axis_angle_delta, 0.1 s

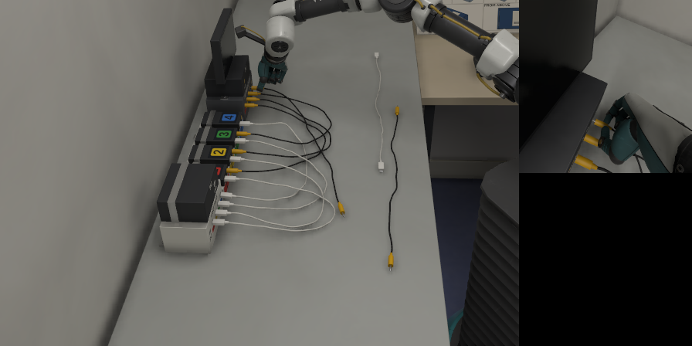R 478 -709 886, 38 2 -92, -49 -84 -22, 0, tips 17 37 106, 19 56 108, 7 45 63, -10 44 56, -22 42 51. Base. Camera 1007 758 1815, -26 -75 -62, -92 38 -8

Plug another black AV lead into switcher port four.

position: 0.4 -0.1 0.1; rotation: -0.44 -0.90 -0.04 0.1; gripper: 0.0; thumb: 0.5 2.7 -2.0; index: 0.7 -2.6 -2.6; middle: 0.0 0.0 0.0; ring: 0.0 0.0 0.0; little: 0.0 0.0 0.0
base: 0.0 0.0 0.0
